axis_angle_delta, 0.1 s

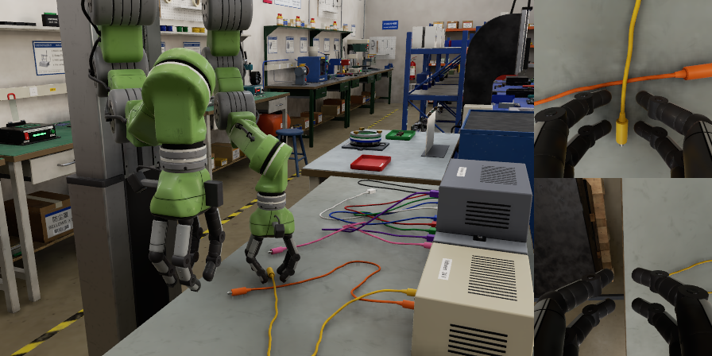R 360 -439 190, 0 0 -100, 0 100 0, 18, tips 18 -17 147, 18 17 147, -18 17 147, -18 -17 147. L 316 -67 21, 0 -1 -100, -83 -55 0, 24, tips 18 20 147, 18 -20 147, -18 -20 147, -18 21 146. Base. Camera 719 -964 487, -40 88 -25, 91 41 -2

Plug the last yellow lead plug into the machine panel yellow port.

right position: 0.0 0.0 0.0; rotation: -0.98 -0.20 -0.02 0.1; gripper: 1.8; thumb: 0.0 -0.1 0.0; index: 0.0 0.1 0.0; middle: 0.0 0.0 0.0; ring: 0.0 0.0 0.0
left position: -0.1 0.1 -1.1; rotation: -0.46 -0.88 0.08 0.2; gripper: 2.4; thumb: 0.0 0.0 0.0; index: 0.0 0.0 0.0; middle: 0.0 0.0 0.0; ring: 0.0 0.0 0.0
base: 0.0 0.0 0.0
